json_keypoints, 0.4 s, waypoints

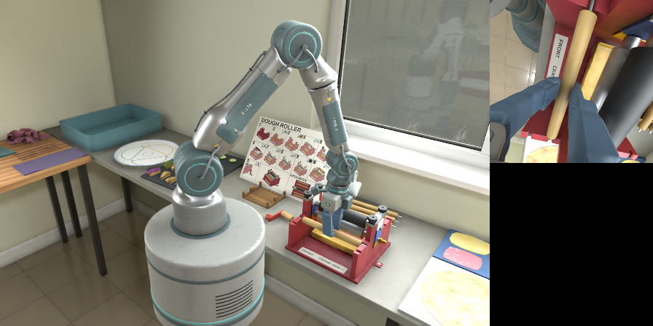R -105 -405 105, 0 0 -100, 30 -95 0, 20. Base. Camera -828 380 838, 77 -48 -43, -53 -85 0
{"arm": {"points": [-105.6, -405.6, 225.5, -111.3, -386.1, 105.5, -99.3, -424.3, 105.4]}, "base": [0.0, 0.0, 0.000]}

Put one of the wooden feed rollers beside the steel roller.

{"arm": {"points": [-105.7, -404.3, 224.3, -113.3, -378.5, 104.2, -96.8, -431.1, 104.5]}}
